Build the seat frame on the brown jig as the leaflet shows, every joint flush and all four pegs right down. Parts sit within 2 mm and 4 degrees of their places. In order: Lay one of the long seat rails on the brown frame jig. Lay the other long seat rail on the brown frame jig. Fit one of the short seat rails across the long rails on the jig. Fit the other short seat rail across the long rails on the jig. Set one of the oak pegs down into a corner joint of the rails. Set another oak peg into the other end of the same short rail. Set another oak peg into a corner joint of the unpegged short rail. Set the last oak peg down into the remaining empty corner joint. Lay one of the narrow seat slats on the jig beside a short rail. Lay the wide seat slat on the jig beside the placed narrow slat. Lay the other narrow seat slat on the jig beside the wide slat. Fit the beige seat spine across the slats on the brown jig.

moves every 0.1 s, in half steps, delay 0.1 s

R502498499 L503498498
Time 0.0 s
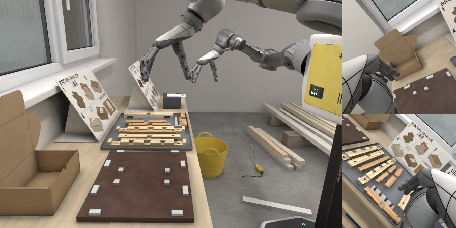C518 R544557566500600500402500479103t509490633i525612635m507613635r489613631e642536612 L496530432500600500598500521104t509510633i525388635m506387635r489387631e569486363

B505503500
B516509500
B529517500
R496498491 B537522500
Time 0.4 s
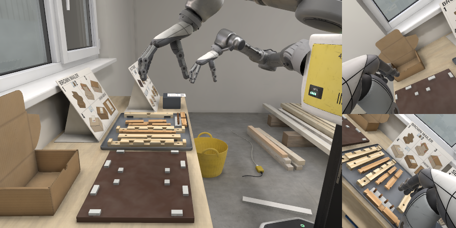C518 R541556564500600500402500479103t509490633i525612635m507613635r489613631e639536610 L494529430500600499598501521104t509510633i525388635m506387635r489387631e566486361

B538522500
B531518500
B518510500
hold
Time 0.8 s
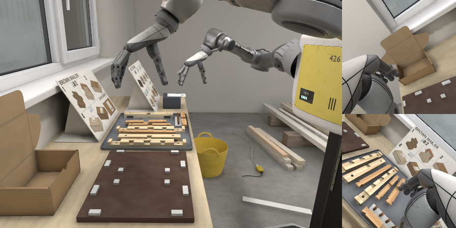C518 R526557551501600501402501479103t509490633i525612635m507613635r489613631e626536598 L479531416501600500598499521104t509510633i525388635m506387635r489387631e553486349

hold
hold
hold
hold
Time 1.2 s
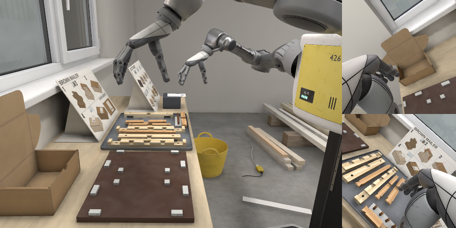C518 R528557552500600500402500479103t509490633i525612635m507613635r489613631e625536597 L481529418500600499598500521104t509510633i525388635m506387635r489387631e552485349

hold
hold
L506496501
hold
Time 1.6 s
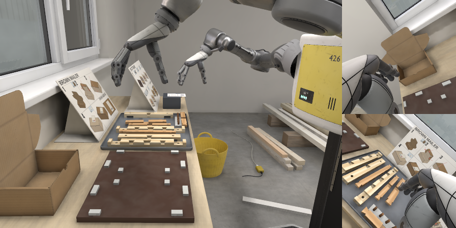C518 R527557551500600500402500479103t509490633i525612635m507613635r489613631e625536597 L480530417500600500598500521104t509510633i525388635m506387635r489387631e552486348

Rr499489501
Rr499455493
Ri501500500r500438468
Rr501449444
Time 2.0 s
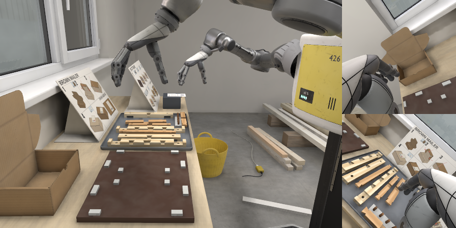C518 R527557551500600500402500479103t509490633i525612635m507613635r487579628e625536597 L480530417500600500598500521104t509510633i525388635m506387635r489387631e552486348

Rr502478452
hold
Rr500501492
Rt500502501i500499500
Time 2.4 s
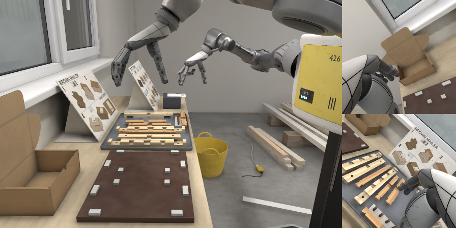C518 R527557551500600500402500479103t509490633i526612635m507613635r489543572e625536597 L480530417500600500598500521104t509510633i525388635m506387635r489387631e552486348

Rt501506501i500496501m500496500 L509498488
Rt501509501i500493500m500493500 L517498472
Rt502510500i500491500m500490500 L528498454
Ri500490500m500490500 L539498436
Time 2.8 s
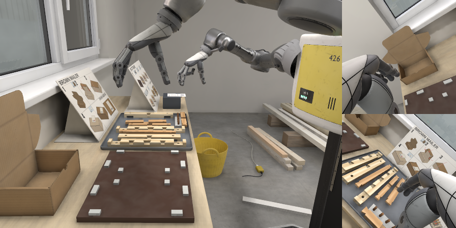C518 R527557552500600500402500479093t510497634i526605636m506607635r489544571e625536597 L482530413500600500598500521104t509510633i525388635m506387635r489387631e553486346

Ri500490500m500490500 L547498422
Rt500502499i500490500m500490500 L549498415
R502498499t501506500i500490500m500489500 L552498413
Rt501509500i500490500m500489500 L552498413
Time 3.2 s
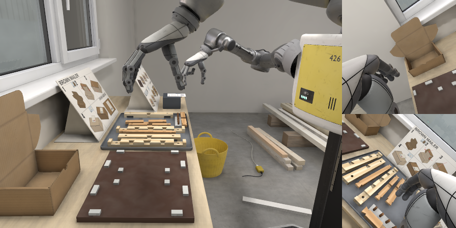C518 R527557551500600500402500479073t511503634i526592636m506594635r489544571e625536597 L491530397499600500598501521104t509510633i525388635m506387635r489387631e563486331

Rt502510500i500489500m500489500 L552498413
Rt502510500i500495500m500494500 L551498414
Rt502511500i500495500m500495500 L545498421
R502500499t500499500i500498500m500499500 L540498430
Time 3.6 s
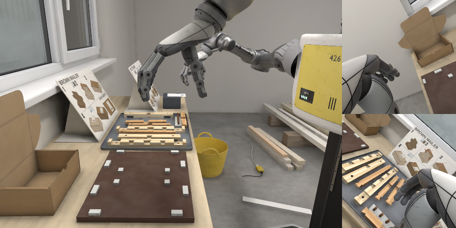C518 R527557551500600500402500479049t513516634i526581636m506582635r489544571e625536597 L502530379499600500598501521104t509510633i525388635m506387635r489387631e577487315

R502500499t500508499i499492499m500493499r500500499 L534498442
Rt500501500i500498500m500498500r500499500 L528498454
Rt501504500 L520498470
Rt500507499i500498499m500497499
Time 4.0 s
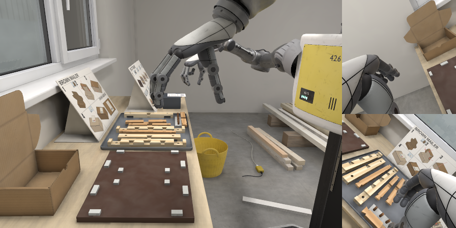C518 R527557551500600500402500479040t514521634i525577635m506578635r489543571e625536597 L509530367500600500598500521104t509510633i525388635m506387635r489387631e590488306

Rt501517497i499492498m500492498r500500497
Rt500500501i500502500m500501500r500501500
hold
L503498498
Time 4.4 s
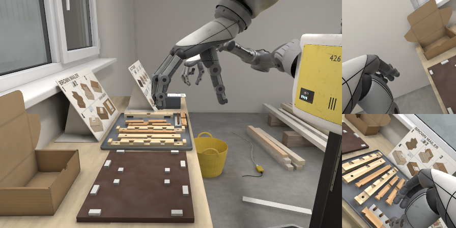C518 R527557551500600500402500479034t515526634i525576635m506576635r489544571e625536597 L509530367500600500598500521104t509510633i525388635m506387635r489387631e590488306

hold
R505496496 L505498496
L505498496
hold
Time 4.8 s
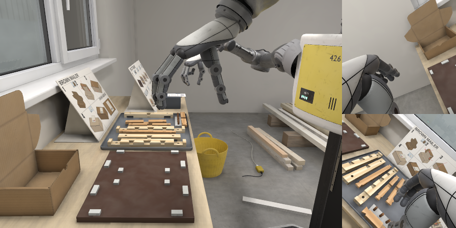C518 R527557551500600500402500479038t514524635i525578635m506578635r489544571e625536597 L509530366500600500598500521104t509510633i525388635m506387635r489387631e590488305

L503498498
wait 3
R500502493499496498500
R494510485496492498500e482508499
R486516478494488499500e476516498
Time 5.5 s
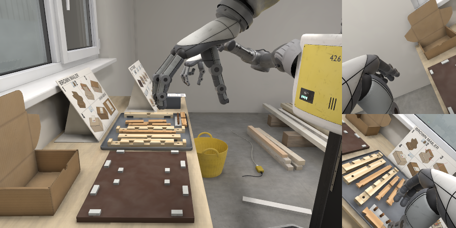C518 R527557550501600500402501478038t514524635i525578635m506578635r489544571e624536597 L509530366500600500598500521104t509510633i525388635m506387635r489387631e591488305

R481522472492484499500e470518497
R478526461490480497500e463520498
R475530451490476497500e455522497
R471532444489472498500e444526492
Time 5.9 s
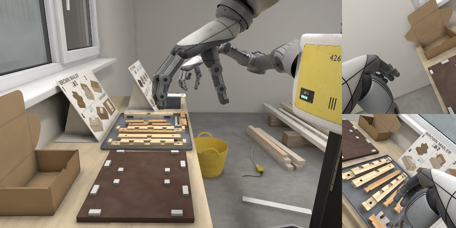C518 R522563543504600494407501464038t514523635i525578635m506578635r489544571e615541596 L509530366500600500598500521104t509510633i525388635m506387635r489387631e591488305

R469534436487470500500e439530489
R466536428487466500500e433526488
R465536421486464501500e429520486
R465534416486464501500
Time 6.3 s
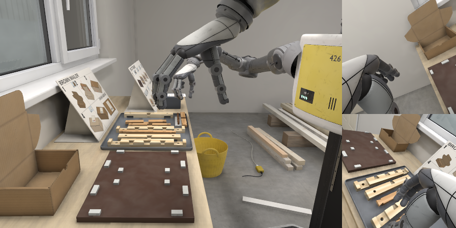C518 R516570530507599487416499446038t514523635i525578635m506578635r489544571e605545595 L509530366500600500598500521104t509510633i525388635m506387635r489387631e591488305

R467532412487462502500
R467530410488462504500e416510475
R468528411486462505500e418498474
R469526413489464506500e416490471
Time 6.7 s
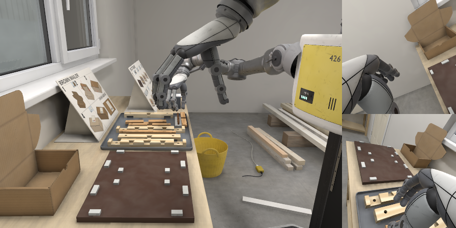C518 R507579509512597481437493422038t514523635i525578635m506578635r489544571e583547589 L509530366500600500598500521104t509510633i525388635m506387635r489387631e591488305

R470524417490466507500e416486468
R472522423492468509500e422480469
R474520432494470509500e425474467
R474518442498474511500e430466467
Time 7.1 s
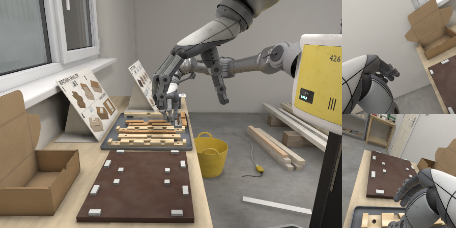C518 R500584492514597479460486410038t514523635i525578635m506578635r489544571e566542582 L509530366500600500598500521104t509510633i525388635m506387635r489387631e591488305

R473516450498476511500e436462468
R473514460500480513500e440458467
R472510469501482512500e447456470
R472508479504486512500e457458473
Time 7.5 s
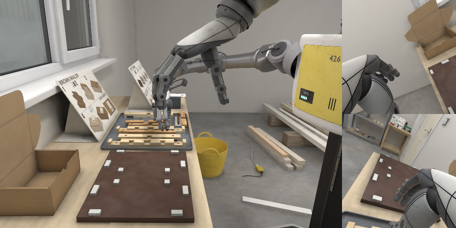C518 R494589482510598481477484404038t514523635i525578635m506578635r489544571e554533576 L509530366500600500598500521104t509510633i525388635m506387635r489387631e591488305

R472506486504488512500e464462475
R474504492504490512500e468460477
R476502498504492512500e470460477
R477498502504494509500e477464482
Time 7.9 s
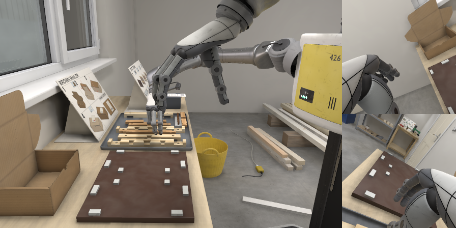C518 R488590480505599484486485402038t514523635i525578635m506578635r489544571e548526572 L509530366500600500598500521104t509510633i525388635m506387635r489387631e591488305

R481498502504496509500e482474483 Le497498502
R485498504503498508500e486480488
R490496503502498506500e490486490
R495498504e491498494
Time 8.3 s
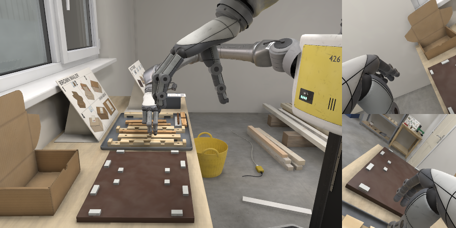C518 R483591481498599487491487401038t514523635i525578635m506578635r489544571e545519569 L509529366500600500598500521104t509510633i525388635m506387635r489387631e591488305

R498496501501500502500e494498495
hold
R502498499
hold
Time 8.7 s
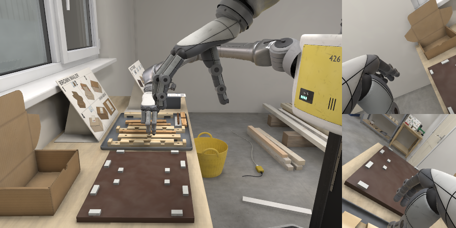C518 R482590481498599488491488401038t514523635i525578635m506578635r489544571e544518569 L509530366500600500598500521104t509510633i525388635m506387635r489387631e591488305

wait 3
R501500502
hold
R503498500
hold
hold
R501498502502498499500
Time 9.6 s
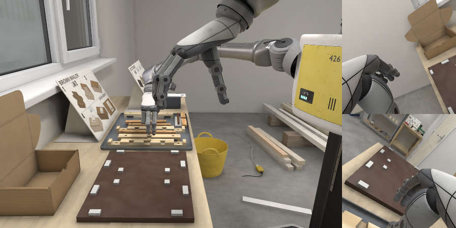C518 R482591481498599488491488401038t514523635i525578635m506578635r489544571e544518569 L509530366500600500598500521104t509510633i525388635m506387635r489387631e591488305

R501502512507494500500e490492490
R502504529514490499500e488474487
R503504538519488498500e486470485
R503500530516490498500e486478485
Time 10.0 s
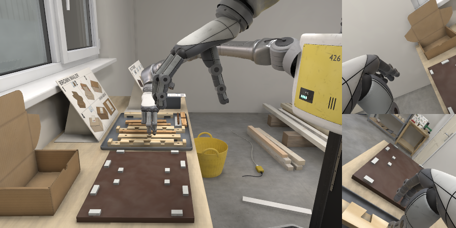C518 R482592486499600495496495400038t514523635i525578635m506578635r489544571e543515568 L509530366500600500598500521104t509510633i525388635m506387635r489387631e591487305

R501496514e489490488
hold
hold
R503502500
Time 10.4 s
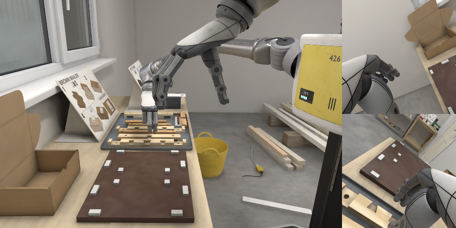C518 R482592489500600500499500400038t514523635i525578635m506578635r489544571e543512567 L509530366500600500598500521104t509510633i525388635m506387635r489387631e591488305

R503520500
R502538499
R502548499
R503548498
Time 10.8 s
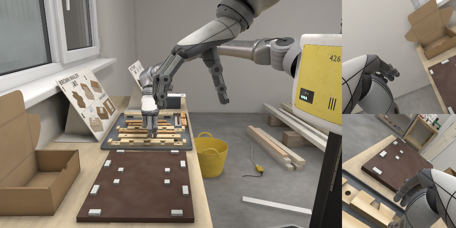C518 R482599489500600500499500400038t514523635i525578635m506578635r489544571e541516566 L509530366500600500598500521104t509510633i525388635m506387635r489387631e591488305

R504538499
R503526500
R503512500
hold
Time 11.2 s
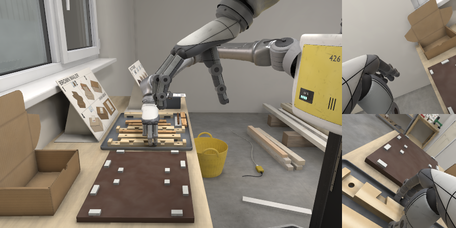C518 R482605489500600500499500400038t514524635i525578635m506578635r489544571e541519565 L509530366500600500598500521104t509510633i525388635m506387635r489387631e591488305

hold
Rt501503499i500499500m500499500
R502498499t501507499i500496500m500496500
Rt501506500
Rt500499500i500496500m500499500
Rt501510498i499496499m500496499r500500499
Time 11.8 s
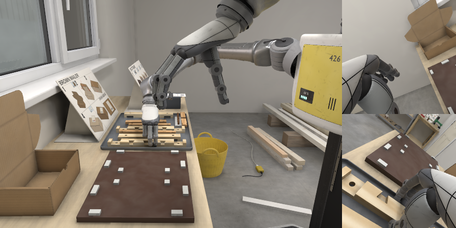C518 R482605489500600500499500400033t515526634i526576635m506576635r489544571e541519565 L509530366500600500598500521104t509510633i525388635m506387635r489387631e591488305

Rt502522494i499491498m500491497r500500497
Rt503532489i498487496m500486495
Rt503530490i499486496r500500497
Rt503530490i499484496m499485495r500500497
Rt503529490r500500497
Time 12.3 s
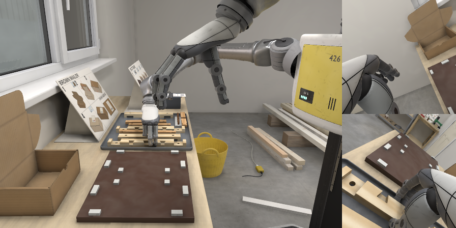C518 R482605489500600500499500400030t515529634i525575635m507575635r489544568e541519565 L509530366500600500598500521104t509510633i525388635m506387635r489387631e591488305

Rt503530490r500501497
R503496500t503530490r500501497
R503480500t503530489r500501497e495488496
R502460499t503530489r500501497
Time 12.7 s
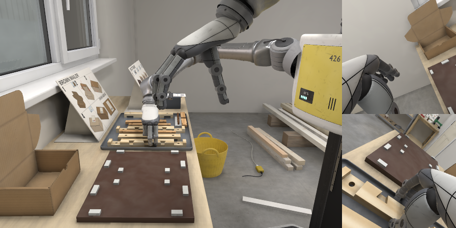C518 R482605489500600500499500400030t515528634i526574635m506575635r489545563e541518565 L509530366500600500598500521104t509510633i525388635m506387635r489387631e591488305

R504436492500504500500t503530490
R507424482500510500500t503530489r500501498
R512436466500522500500t503530489
R517460450500532500500t503530489
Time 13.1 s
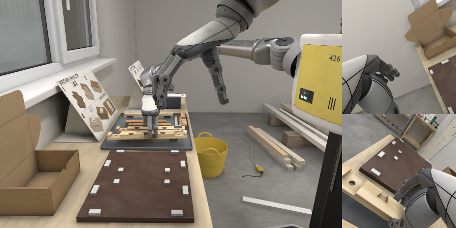C518 R483594487500600500496500400030t515528634i526575635m506575635r489546561e542513567 L509530366500600500598500521104t509510633i525388635m506387635r489387631e591488305

R518482441500536500500t503530489m500485494e489476486
R520492440500536500500t503530489
R521496439498536501500t503530489
R523498440500536503500t503530489
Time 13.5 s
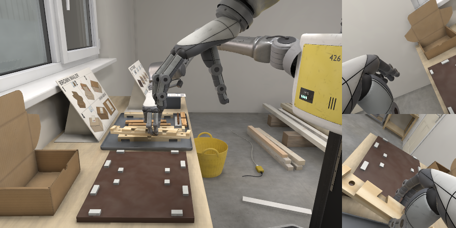C518 R486588475501600501471501404030t515529634i526575635m507575635r489546560e542507565 L509530366500600500598500521104t509510633i525388635m506387635r489387631e591487305

R521500439500536503500t503530489
R520500440498536501500t503530489
R520500440498536501500t503530489
R520500440500536503500t503530489
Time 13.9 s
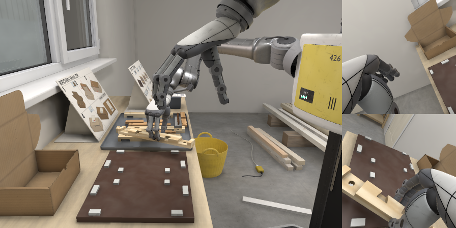C518 R490588462500600501446501416030t515529634i526575635m507575635r489546560e538513562 L509530366500600500598500521104t509510633i525388635m506387635r489387631e591487305

R520498440500536503500t503530489
R520498440498536501500t503530489
R518498441498536501500t503530489
R519500443500536503500t503530489e462530433
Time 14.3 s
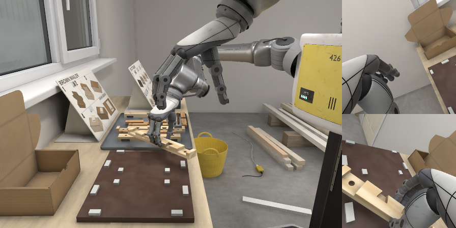C518 R494588449500600500425500434030t515529634i526575635m507575635r489546560e531523553 L509530366500600500598500521104t509510633i525388635m506387635r489387631e591487305

R521498442501536502500t503530489e461528422
R520498440501536502500t503530489e463528418
R520498440501536502500t503530489e465526411
R521500442501536502500t503530489e469524403
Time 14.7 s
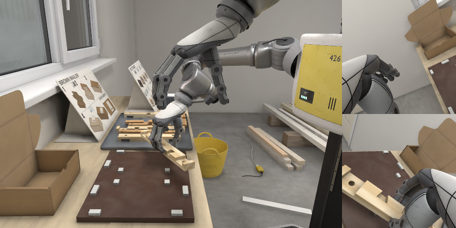C518 R498588435499600500409499459030t515529634i526575635m507575635r489546560e522531533 L509530366500600500598500521104t509510633i525388635m506387635r489387631e591488305

R521500442503536500500t503530489e474522402
R519500443503536500500t503530490e480522400
R517504447501532502500t503530490e486518408
R517512452501528502500t503530489
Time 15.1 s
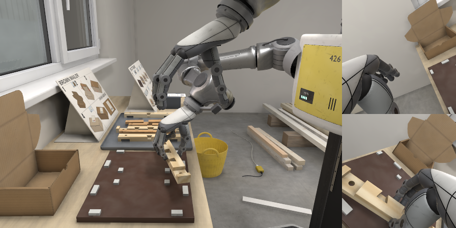C518 R502589423498600501401499485030t515529634i526575635m507575635r489546560e517535513 L509530366500600500598500521104t509510633i525388635m506387635r489387631e591488305

R512524466502522499500t504530489
R509534478500516500500t504530489
R506532491t504530489
R504524499t504530489
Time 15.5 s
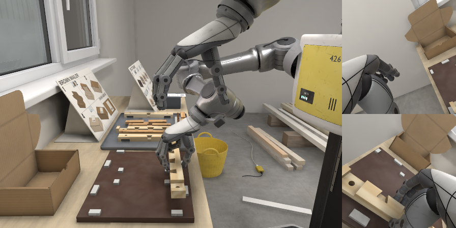C518 R504595415499600501400499500030t515529634i526575635m507575635r489546560e518541503 L509530366500600500598500521104t509510633i525388635m506387635r489387631e591488305

R502512503t504530490i497485496
Rt504530490
R501498502t504530490
Rt504530489
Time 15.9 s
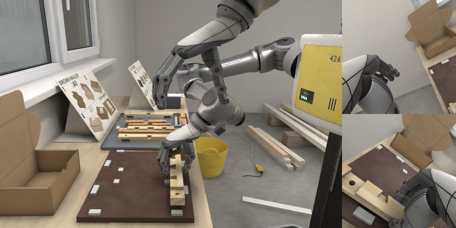C518 R504597416498600501400498500030t515529634i525575635m507575635r489546560e518542503 L509530366500600500598500521104t509510633i525388635m506387635r489387631e591488305

Rt504530489
Rt504530489
Rt504530489
R501496504t504530489
Rt504529490
R500498503t504529490
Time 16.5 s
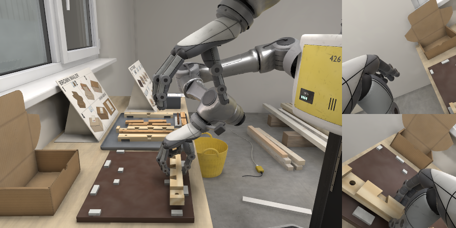C518 R504597416498600501400498500030t515529634i525575635m507575635r489546560e518542504 L509530366500600500598500521104t509510633i525388635m506387635r489387631e591488305

Rt504529490
Rt504530490
R502500503503500500500t504530490
R502504503t504529490
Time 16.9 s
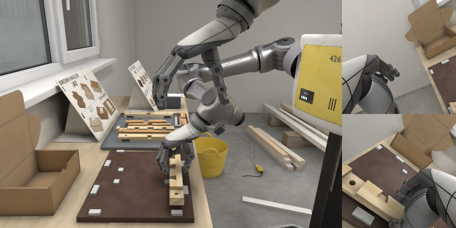C518 R504597416498600501400498500030t515529634i525575635m507575635r489546560e518542504 L509530366500600500598500521104t509510633i525388635m506387635r489387631e591488305

R502508503503500500500t504530490
R502508503t504530489
R502506503t504530490
R501506502t504530490
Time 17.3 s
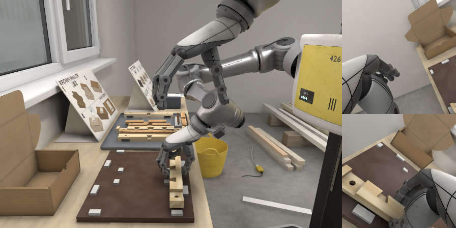C518 R504600416498600503400498500030t515529634i525575635m507575635r489546560e518543503 L509530366500600500598500521104t509510633i525388635m506387635r489387631e591488305

R501504502t504530490
R501502502t504530490
R503500500t504530490
R503500500t504530489
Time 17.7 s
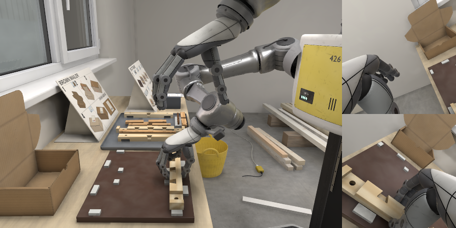C518 R504601416498600503400498500030t515529634i525575635m507575635r489546560e518544503 L509530366500600500598500521104t509510633i525388635m506387635r489387631e591488305

R504500502t504530489
R502502503t503530489
Rt503530490
R501502502t503529490
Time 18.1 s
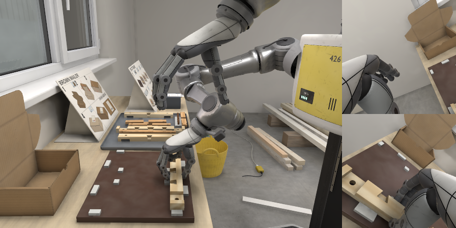C518 R504601416498600503400498500030t515529634i525575635m507575635r489546560e519544503 L509530366500600500598500521104t509510633i525388635m506387635r489387631e591488305

R501502502t503529490
R501502502t503530490
R500502503t503530490
Rt503530490
Rt503530489m499485494
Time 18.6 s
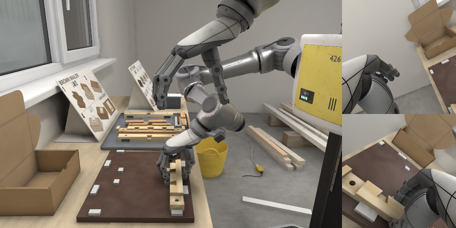C518 R504602416498600503400498500030t515528634i525575635m507575635r489546560e519545503 L509530366500600500598500521104t509510633i525388635m506387635r489387631e591488305

Rt503530489
Rt503530490i499485496
R501498502t503530490
Rt503530490
Rt503530490
Rt503530489
Rt503530489
Rt503530490
Rt503530490
Rt503530490
Rt502522493i499490497m499489496
Rt501506498i500497499m500497499
R501500502t500499500i500501500m500501500
hold
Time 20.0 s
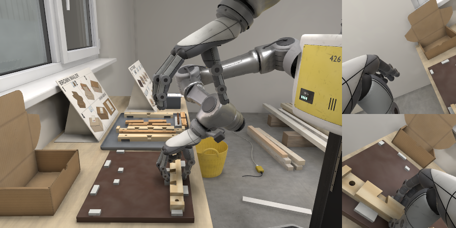C518 R504602416498600503400498500032t515527634i526575635m507575635r489546560e519545503 L509530366500600500598500521104t509510633i525388635m506387635r489387631e591488305

Ri500501500m500501500
Rt500500499i500501500m500501500
Rt500498500i500504500m500503500
Rt499492500i500508500m500506500r500499504
Ri500510500m500506500r500497507
